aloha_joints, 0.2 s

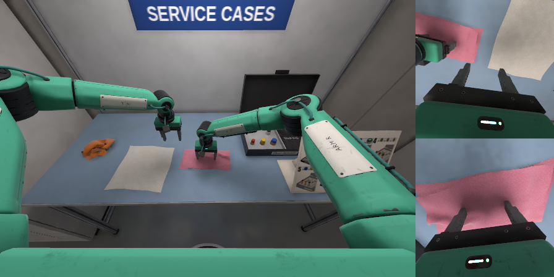R joints 89 6 -122 76 -83 59 -110, 613 10 14, 0 0 -100, 3 100 0, 88. L joints 106 32 -122 95 -78 66 -122, 620 179 162, 1 0 -100, -3 100 0, 65. Torso joints 719. Base. Head 0 46. Camera 136 1 661, 69 0 -72, 0 -100 0
[1.855, 0.564, -2.128, 1.653, -1.357, 1.156, -2.133, 0.59, 1.556, 0.112, -2.124, 1.328, -1.447, 1.028, -1.924, 0.80, 0.719, 0.000, 0.000, 0.000, 0.002, 0.799]

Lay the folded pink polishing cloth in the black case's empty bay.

[1.854, 0.562, -2.127, 1.649, -1.355, 1.157, -2.136, 0.59, 1.550, 0.105, -2.129, 1.317, -1.449, 1.032, -1.925, 0.73, 0.719, 0.000, 0.000, 0.000, 0.002, 0.799]
